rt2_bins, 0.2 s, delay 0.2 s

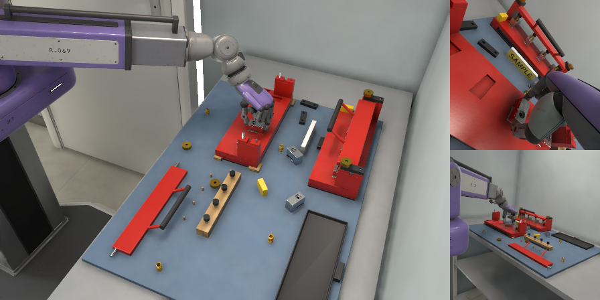R 615 360 66, 0 -15 -99, 100 6 -1, 21, tips 14 17 122, 15 74 123, 7 33 70, -8 29 65, -18 31 57. Base. Camera 941 -473 820, -33 64 -69, 89 46 0

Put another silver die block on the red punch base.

0 128 128 135 128 128 128 172 128 124 128 128 133 128 128 128 132 128 128 131 128 128 132 128 128 128
